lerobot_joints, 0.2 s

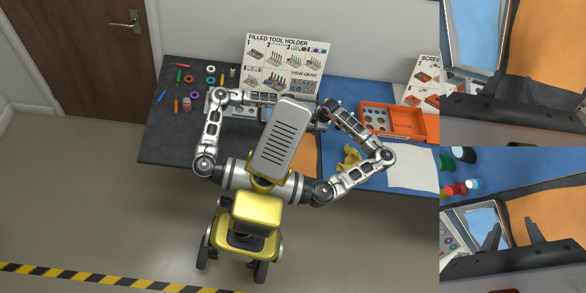R joints 98 52 -92 106 89 -87 -43, 465 -222 96, 16 2 -99, -98 -11 -16, 50. L joints 102 6 -96 87 -87 85 -4, 445 -43 97, 15 1 -99, -98 -11 -15, 50. Torso joints 305. Base. Camera -487 112 1387, 49 6 -87, 22 -97 6
{"right_j1.pos": 97.9, "right_j2.pos": 52.2, "right_j3.pos": -91.8, "right_j4.pos": 105.8, "right_j5.pos": 89.2, "right_j6.pos": -86.9, "right_j7.pos": -42.7, "right_grip.pos": 46, "left_j1.pos": 101.7, "left_j2.pos": 6.0, "left_j3.pos": -95.7, "left_j4.pos": 86.6, "left_j5.pos": -86.8, "left_j6.pos": 85.5, "left_j7.pos": -3.5, "left_grip.pos": 46, "t1.pos": 305.4, "forward.pos": 0.0, "left.pos": 0.0, "turn_left.pos": 0.0}

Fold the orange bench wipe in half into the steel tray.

{"right_j1.pos": 97.3, "right_j2.pos": 55.9, "right_j3.pos": -92.5, "right_j4.pos": 111.9, "right_j5.pos": 91.2, "right_j6.pos": -88.5, "right_j7.pos": -40.4, "right_grip.pos": 46, "left_j1.pos": 100.4, "left_j2.pos": 6.0, "left_j3.pos": -95.2, "left_j4.pos": 92.1, "left_j5.pos": -85.0, "left_j6.pos": 85.6, "left_j7.pos": 1.8, "left_grip.pos": 46, "t1.pos": 304.9, "forward.pos": 0.0, "left.pos": 0.0, "turn_left.pos": 0.0}
